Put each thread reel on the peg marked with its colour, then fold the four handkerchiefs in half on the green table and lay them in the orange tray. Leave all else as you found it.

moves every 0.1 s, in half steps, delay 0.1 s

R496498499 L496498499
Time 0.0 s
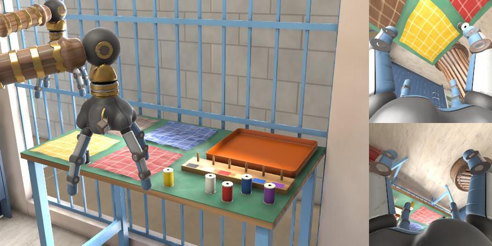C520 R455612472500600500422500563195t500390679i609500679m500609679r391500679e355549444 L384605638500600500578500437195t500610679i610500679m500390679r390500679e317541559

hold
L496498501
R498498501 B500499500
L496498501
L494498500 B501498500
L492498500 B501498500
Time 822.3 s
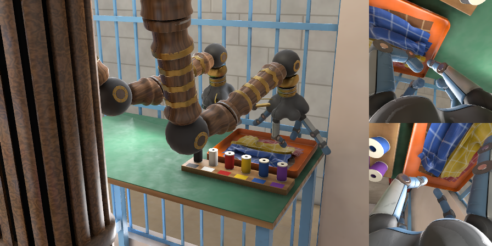C520 R584639580514596524575474561030t500476679i639500663m500525679r355500658e499600498 L532640616511598518418519446015t500500679i534500632m500465632r466500632e447586535

Rt500541488i422504528m499513510r584503532
Rt500542482i409504518m499507508r592503520
Rt500528484i436503506m500499503r563502506
Ri466502498r532501499
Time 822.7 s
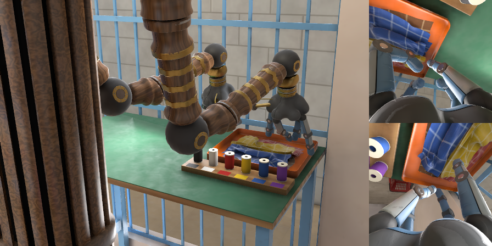C520 R585639580514596524575474561000t500521666i557504692m499536689r442503692e499600498 L532640616511598518418519446015t500500679i534500632m500466632r466500632e447586535

Rt500503497i493501499m500496500r512500499
Rt500498501i494499496m500493496r512499495
Rt500492506i492497483m500492483r515498482
Rt500488509i492495460m501493460r511497459
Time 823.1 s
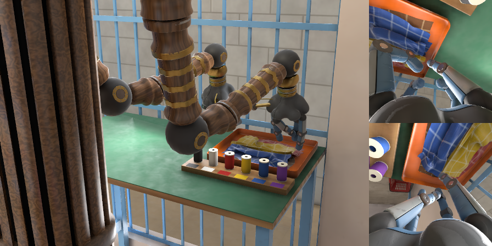C520 R584639580514596524575474561000t500524663i535505688m499529687r468503688e499600498 L532640616511598518418519446015t500500679i534500632m500466632r466500632e447586535

Rt500481513i502496448m501504450r495498450
Ri508498465m501502456r487499463
Rt500482511i504499481r489499486
Rt500490505i505500496m500504493r494499497
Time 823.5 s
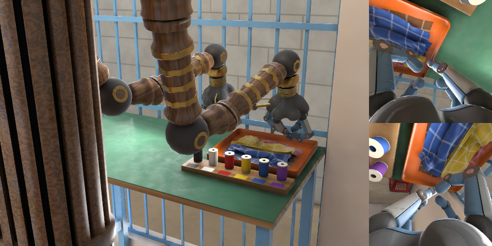C520 R584639580514596524575474561005t500507675i531500637m500532636r470500635e499600498 L532640616511598518418519446015t500500679i534500632m500466632r466500632e447586535

Rt500494503i503500497m500502498r497500497
L498500499
R493504498t500499501 L498504499498500501500
R487510497498500501500 L497510497496498501500
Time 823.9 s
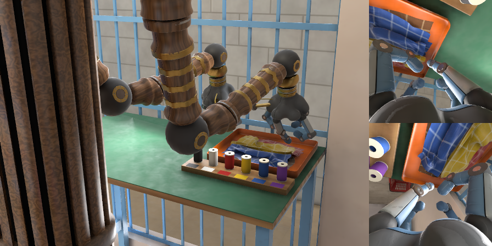C520 R584639580514596524575474561015t500500678i534500633m500534632r466500632e499600497 L532641616511598518418519446015t500500679i534500632m500466632r466500632e447586535

R481514497494500502500 L499516496496496501500
R474520497494500502500 L500522494494494502500
R472522497494500502500 L500524494494492502500
R474522497495500504500 L500524494495494504500
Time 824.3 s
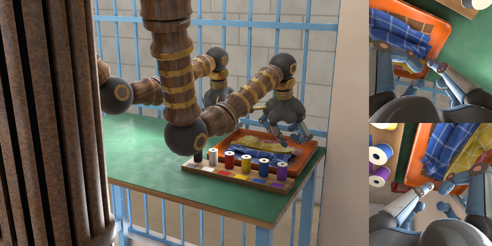C520 R580643579513597520575477562015t500500679i534500632m500534632r466500632e497601495 L533645615509599514420515442015t500500679i534500632m500466632r466500632e449585536

R474520497495500504500 L500524494493494504500
R474522497495500504500 L500524492492494502500
R479522498495500504500 L498522494494494502500e513490503
R483524498495500504500 L499520496496494501500e513490503
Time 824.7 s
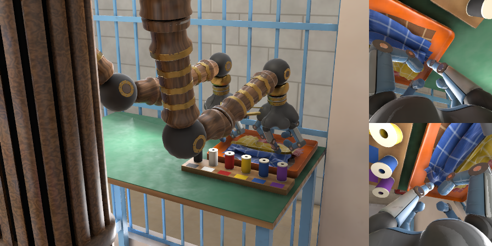C520 R575648578510598516576482563015t500500679i534500632m500534632r466500632e497602494 L533651614505599509423510437015t500500679i534500632m500466632r466500632e451583537

R489524499 L499518498e510492508
R494524502496500501500 L498520501498498501500
R496526501494500502500 L496518501496496501500
R496524501497500503500 L496518499
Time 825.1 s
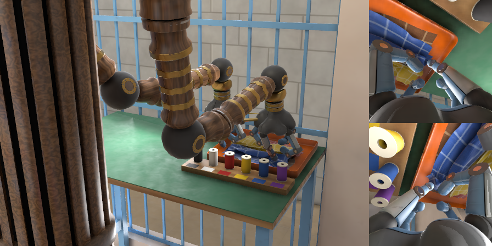C520 R573654578508599513576485563015t500500679i534500632m500534632r466500632e497601495 L533656613504600507424508435015t500500679i534500632m500466632r466500632e453582539

R496520501499500502500 L498516499498498501500
R496516499498500501500 L499512498
R498510499 L498506501
R498504501 L496504499
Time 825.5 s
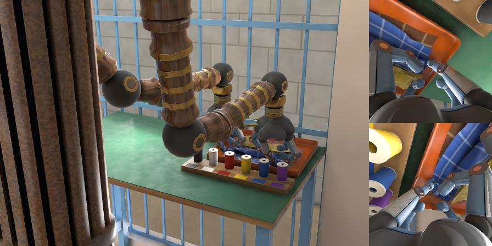C520 R573659578507599511576488564015t500500679i534500632m500534632r466500632e497601495 L533660614503600506425506434015t500500679i534500632m500466632r466500632e453581540

R498504501 L498504499
R498504499 L498504499
R498504499
L498502501
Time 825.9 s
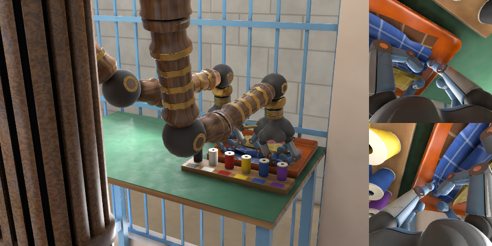C520 R573660579507599511576488564013t500501678i534500632m500534632r466500632e497601495 L533661613503600506425506434014t500499678i534500632m500466632r466500632e453581540

L498502501
Rt500497502 Lt500502501
Rt500496502
hold
Rt500495502 Lt500503502
hold
Rt500495503
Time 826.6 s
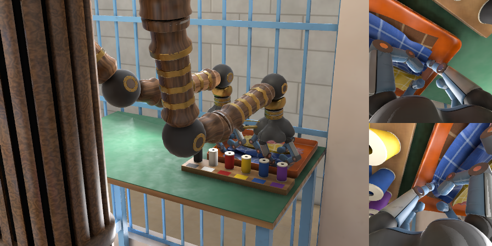C520 R573660579507599511576488564013t500501678i534500632m500534632r466500632e497601495 L533661613503600506425507434013t500499678i534500632m500466632r466500632e453581540

Rt500495503
Lt500504502
Rt500494503
hold
Lt500504502
R498500499 L496500499
R499500498t500494504 L495500497t500505502
R503500497 L495500495t500504502
R507500494t500494503 L494500493
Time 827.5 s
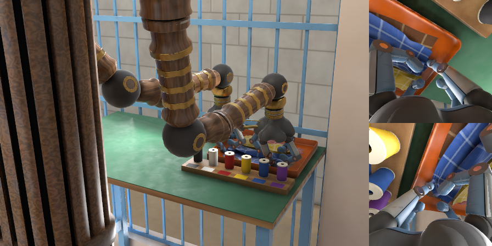C520 R574660579507599511576488564015t500500679i534500632m500534632r466500632e497601496 L533660613504600506425507434015t500501679i534500632m500466632r466500632e453582539

R507502494 L494500491
R507504496 L493500489
R507504496t500496502 L494502491
R507504496 L494502491
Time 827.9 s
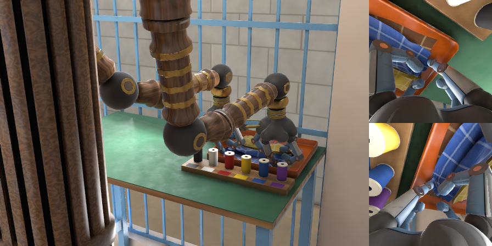C520 R575660578507599511576488564016t500498680i534500632m500534632r466500632e498601497 L532660612504600506425507434016t500501679i534500632m500466632r466500632e451583538

R507504496t500497502 L494502491
R505504495t500497501 Lt500502501
Rt500497501
Rt500497501 Lt500502501
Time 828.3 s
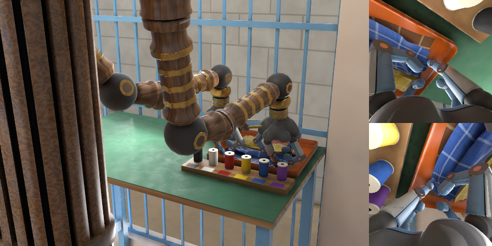C520 R577660578507599511576488564016t500499679i534500632m500534632r466500632e498601497 L532660611504600506425507434015t500501679i534500632m500466632r466500632e451583538

R498502499
L498500499
L498490499
Rt500498501 L497478497
L502482491t500499500
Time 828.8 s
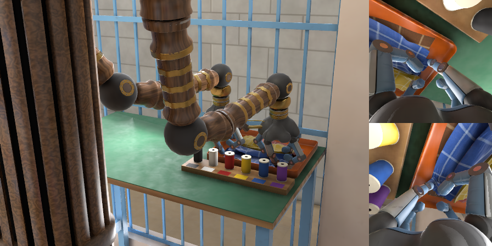C520 R577660578507599511576488564016t500499679i534500632m500534632r466500632e498601497 L532658611504600506425507434017t500502680i534500632m500466632r466500632e451583537

L506492484t500498499
L509498479
L508498477
Rt500498501 L509498479
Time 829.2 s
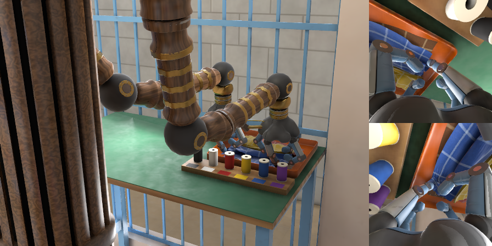C520 R577660578507599511576488564015t500499679i534500632m500534632r466500632e498601497 L534657606503600506425507434015t500500679i534500632m500466632r466500632e451583536

L509498481
L505502486
Rt500499501 L498506494
L498508499
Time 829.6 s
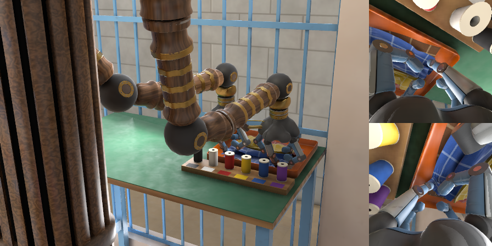C520 R577660578507599511576488564015t500500679i534500632m500534632r466500632e498601497 L535658604503600506425507434015t500500679i534500632m500466632r466500632e451583535

L498508501
L498508501
L498508499
R499502498 L494504502
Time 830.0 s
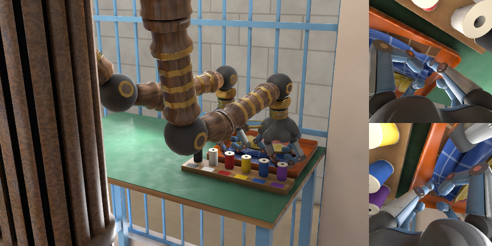C520 R577660578507599511576488564014t500500679i534500632m500534632r466500632e498601497 L536660604503600506425506434014t500500678i534500632m500466632r466500632e451583535

R503502497 L493500506
R503502497 L493500506
R503502497 L493500506
R503500497 L491500506
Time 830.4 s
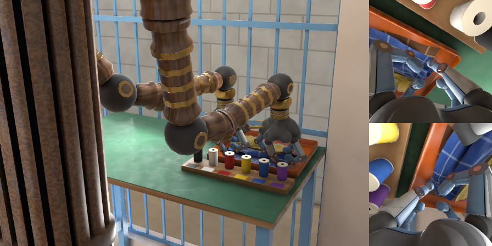C520 R578660578507599511576488564015t500500679i534500632m500534632r466500632e498600498 L535660605504600506425507434014t500499678i534500632m500466632r466500632e451583536

R503500497t500498501 L491500506
R503500497 L491500506
R503500497 L491500506
R503500497 L493500506t500502501
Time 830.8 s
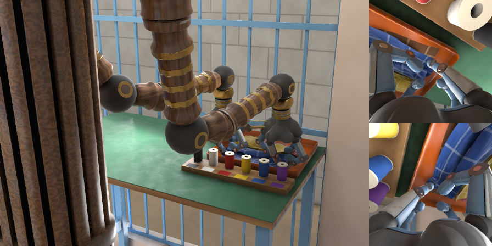C520 R579660577507599511576488564015t500500679i534500632m500534632r466500632e499600498 L533660607504600506425507434014t500499678i534500632m500466632r466500632e450584536

R504500499 L493500506
R504500499t500497501 L493500506
R503500497 L493500506t500502502e506494500
R501500498 L495500504
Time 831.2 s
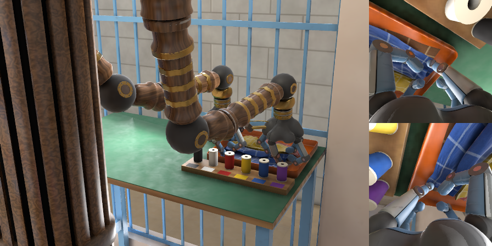C520 R580660577507599511576488564015t500500678i534500632m500534632r466500632e499600499 L532660608504600506425507434013t500499678i534500632m500466632r466500632e450584536

Lt500503502
hold
Rt500498502 Lt500505502
hold
R498494501 L496494499
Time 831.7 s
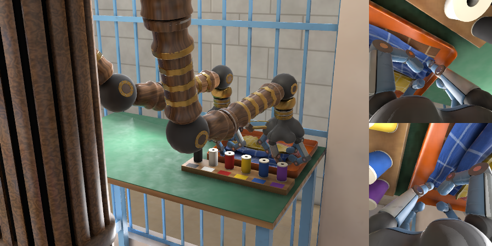C520 R580660577507599511576488564015t500500679i534500632m500534632r466500632e499600499 L532660608504600506425507434014t500499679i534500632m500466632r466500632e450583536

R498488501 L496488499t500504501
R498480499t500499500e497498513 L498480501
R498472499t500501499 L500472500t500498499
R501470502t500502499 L502470501502500499500t500497499
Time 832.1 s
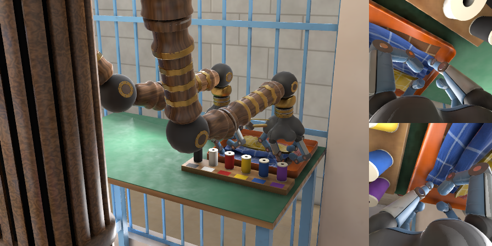C520 R581657577507599511576488564016t500498680i534500632m500534632r466500632e498600500 L532657608504600506425507434018t500503680i534500632m500466632r466500632e450584536

R508468506501502498500 L508468506503502497500
R513468511503504497500 L513468511505504496500
R517466516506504498500 L519468516507506496500
R519466518508502498500 L519466518509506495500
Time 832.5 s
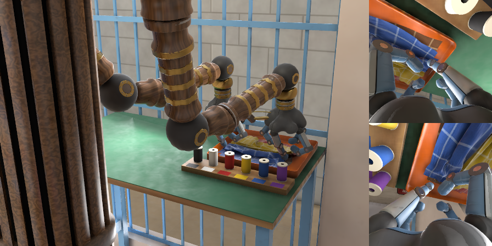C520 R584649580508599513577485562015t500500679i534500632m500534632r466500632e500599503 L536650611506599510424511436015t500500679i534500632m500466632r466500632e452583536

R521468515507502496500 L519466518509504495500
R521466515505504496500 L519466518509504495500
R519466516505504496500 L519468516511506495500
R514472513505502496500 L516474512509506495500
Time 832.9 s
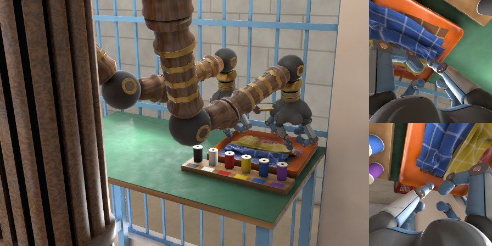C520 R588643583510598517578481559015t500500679i534500632m500534632r466500632e501597507 L540643615509598516422517440015t500500679i534500632m500466632r466500632e454581536

R511480509503502497500 L510480508505504496500
R505488505 L505486505
hold
hold
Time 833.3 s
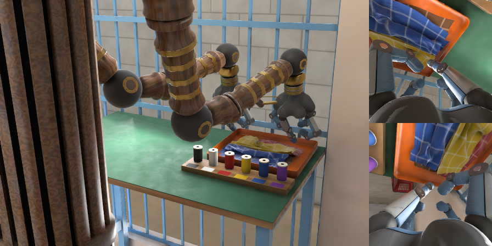C520 R591640585512597519579479558015t500500679i534500632m500534632r466500632e502596509 L543640617512598519421520442015t500500679i534500632m500466632r466500632e455581537

hold
R499502511502500499500 L502502508
R501504525501498498500 L509506518502498499500
R504508538501498498500 L516508529503496497500
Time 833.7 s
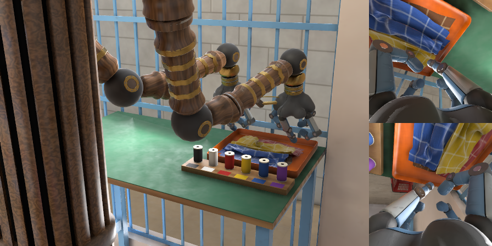C520 R591641587513597520578478558015t500500679i534500632m500534632r466500632e502596511 L544641619511597519421521442015t500500679i534500632m500466632r466500632e456579538

R504510546503498497500 L520510536e527474522
R505512550503496497500 L523512537503498497500
R505512550503496497500 L525510537503496497500
R505510548503496497500 L525510537503496495500
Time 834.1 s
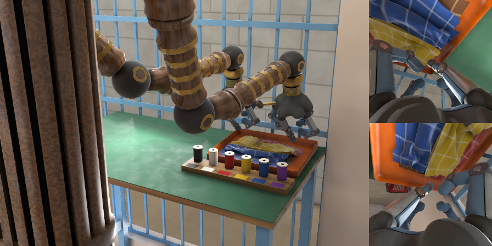C520 R593644599513597522576476560015t500500679i534500632m500534632r466500632e504592517 L550644627512597522423523440015t500500679i534500632m500466632r466500632e461574544

R505510548503496495500 L525510537503496495500
R505510550503498495500 L521512538503496497500
R505510548503498497500 L523510537503498497500
R505514540503496497500 L519512530503498495500
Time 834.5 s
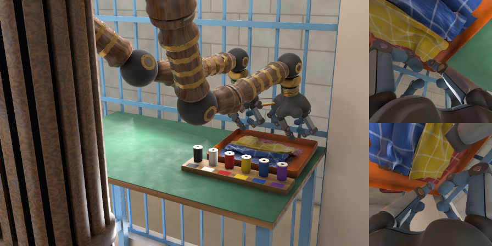C520 R595647610515596524575474561015t500500679i534500632m500534632r466500632e506588524 L556647636514596523425526439015t500500679i534500632m500466632r466500632e466567552

R502516531 L512516522501498498500
R498520517500500500500 L508520512500500500500
R496522507496500501500 L502522506498500501500
R497524503496500501500 L501524502496500501500
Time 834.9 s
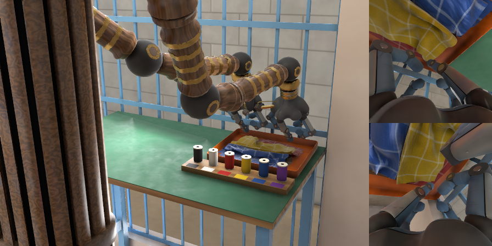C520 R595652615514596523574474562015t500500679i534500632m500534632r466500632e508586527 L558652640513596523426525438015t500500679i534500632m500466632r466500632e468563559

R497522505498500501500e507486519 L499524504496500501500
R497520505499500502500 L501518504496500501500
R495516504497500503500 L498516501
R498512499 L496510499498500501500
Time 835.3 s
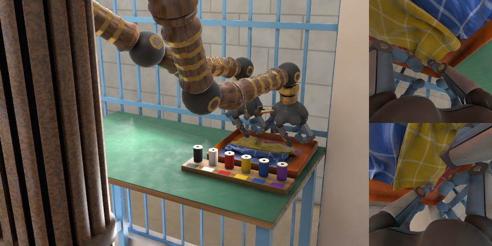C520 R595657616513597521574477563015t500500679i534500632m500534632r466500632e510584530 L559657641512597521426523437015t500500679i534500632m500466632r466500632e470557566

R498506499 L495508497
R498506499 L495506497
R498508499498500501500 L495506497498500501500
R498506499 L495504497
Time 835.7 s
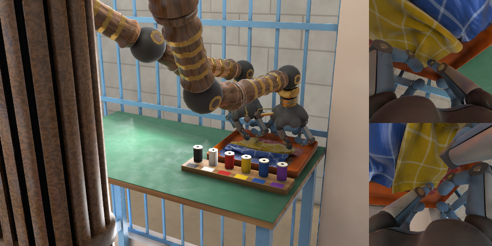C520 R595660616512597520574478563014t500501679i534500632m500534632r466500632e510584530 L560660641511597520426521437014t500500679i534500632m500466632r466500632e471554571

R498502501 L494502500
Rt500499500 L493500498
R498502499t500498500
hold
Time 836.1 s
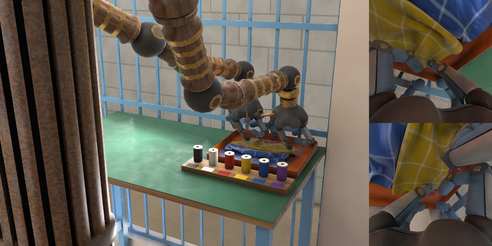C520 R595660616512597519574478563013t500502678i534500632m500534632r466500632e510583530 L559660641511597519426521437013t500498678i534500632m500466632r466500632e471552572

Rt500497501 Lt500503502
Rt500497502
R499498498t500496502 L491498498t500504502
R503498497 L488500501
R503500497t500496502 L486500502t500505502
